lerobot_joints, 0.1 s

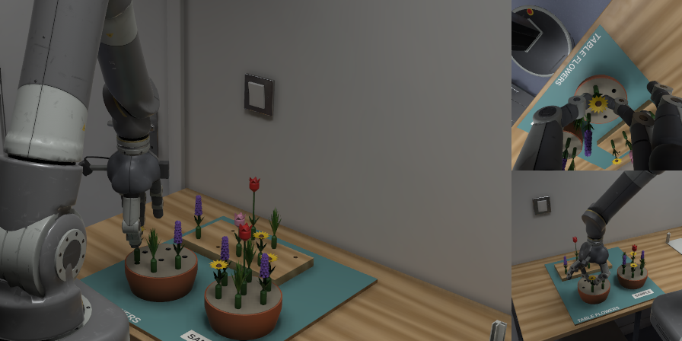R joints -25 19 13 122 -17 42 -14, 425 276 1025, 4 5 -100, 70 71 6, 12, tips 0 -18 175, 30 95 176, 0 17 175, -30 95 176. Torso joints 841. Base. Camera -396 -878 1724, 65 66 -37, 72 -69 3
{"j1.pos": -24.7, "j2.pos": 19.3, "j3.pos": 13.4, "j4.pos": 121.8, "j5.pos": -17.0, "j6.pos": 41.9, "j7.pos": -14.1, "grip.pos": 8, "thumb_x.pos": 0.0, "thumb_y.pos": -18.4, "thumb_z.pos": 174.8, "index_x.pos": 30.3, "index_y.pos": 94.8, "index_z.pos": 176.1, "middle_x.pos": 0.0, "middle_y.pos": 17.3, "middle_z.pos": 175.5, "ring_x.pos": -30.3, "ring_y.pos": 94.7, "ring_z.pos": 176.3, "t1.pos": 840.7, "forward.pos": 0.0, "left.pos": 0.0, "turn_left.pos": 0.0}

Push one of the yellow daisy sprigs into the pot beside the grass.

{"j1.pos": -24.4, "j2.pos": 20.6, "j3.pos": 13.4, "j4.pos": 122.0, "j5.pos": -16.5, "j6.pos": 40.4, "j7.pos": -14.0, "grip.pos": 0, "thumb_x.pos": 0.0, "thumb_y.pos": 3.5, "thumb_z.pos": 164.9, "index_x.pos": 30.3, "index_y.pos": 94.6, "index_z.pos": 176.1, "middle_x.pos": 0.0, "middle_y.pos": -11.7, "middle_z.pos": 163.5, "ring_x.pos": -30.3, "ring_y.pos": 94.8, "ring_z.pos": 176.2, "t1.pos": 840.2, "forward.pos": 0.1, "left.pos": 0.0, "turn_left.pos": 0.0}
